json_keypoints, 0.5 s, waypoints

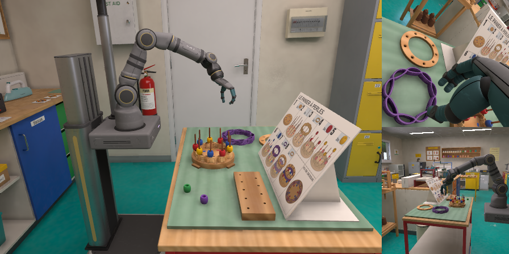R 532 66 193, 0 0 -100, 74 -67 0, 33, tips 13 16 105, 20 63 105, 5 62 105. Base. Camera 438 -1157 495, -7 94 -33, 100 6 -3
{"arm": {"points": [532.2, 65.6, 313.1, 512.7, 83.6, 193.1, 552.2, 47.7, 193.2], "thumb": [12.6, 16.5, 104.7], "index": [20.2, 62.7, 105.0], "middle": [5.3, 62.2, 104.9]}, "base": [0.0, 0.0, 0.000]}

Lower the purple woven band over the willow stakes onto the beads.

{"arm": {"points": [532.9, 65.9, 198.7, 515.3, 81.7, 78.7, 550.6, 50.1, 78.7], "thumb": [12.7, 20.5, 104.1], "index": [20.2, 60.6, 105.0], "middle": [5.3, 60.0, 104.9]}, "base": [0.1, 0.2, 0.000]}
